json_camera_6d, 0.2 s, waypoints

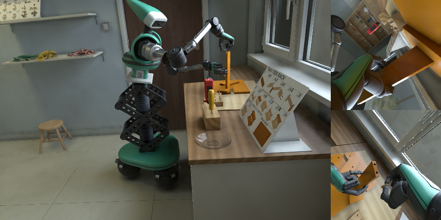R 396 -375 1585, 13 92 37, 93 -24 27, 0, tips 17 36 106, 19 55 108, 7 44 68, -10 41 61, -21 40 56. L 428 -271 1691, 86 10 -50, 50 -34 79, 54, tips 14 -11 124, 23 -80 125, 6 -80 125, -10 -43 56, -22 -42 51. Base. Camera 1291, -9 -93 -36
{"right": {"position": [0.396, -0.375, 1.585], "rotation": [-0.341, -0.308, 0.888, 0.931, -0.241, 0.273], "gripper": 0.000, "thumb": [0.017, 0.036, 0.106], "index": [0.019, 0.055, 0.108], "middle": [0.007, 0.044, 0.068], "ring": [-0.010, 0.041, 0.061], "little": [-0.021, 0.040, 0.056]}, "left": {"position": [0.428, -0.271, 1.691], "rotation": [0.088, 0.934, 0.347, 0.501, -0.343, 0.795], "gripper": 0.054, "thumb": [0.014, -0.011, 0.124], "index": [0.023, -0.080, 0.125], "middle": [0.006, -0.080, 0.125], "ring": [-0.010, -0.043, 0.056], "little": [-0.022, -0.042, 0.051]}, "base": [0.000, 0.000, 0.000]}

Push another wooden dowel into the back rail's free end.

{"right": {"position": [0.412, -0.410, 1.605], "rotation": [-0.332, -0.308, 0.892, 0.933, -0.249, 0.261], "gripper": 0.000, "thumb": [0.018, 0.038, 0.105], "index": [0.019, 0.052, 0.106], "middle": [0.007, 0.044, 0.068], "ring": [-0.010, 0.041, 0.061], "little": [-0.021, 0.040, 0.056]}, "left": {"position": [0.429, -0.267, 1.692], "rotation": [0.083, 0.932, 0.352, 0.501, -0.344, 0.794], "gripper": 0.039, "thumb": [0.019, -0.042, 0.118], "index": [0.022, -0.064, 0.124], "middle": [0.006, -0.065, 0.121], "ring": [-0.011, -0.042, 0.056], "little": [-0.022, -0.042, 0.051]}, "base": [0.000, 0.000, 0.001]}
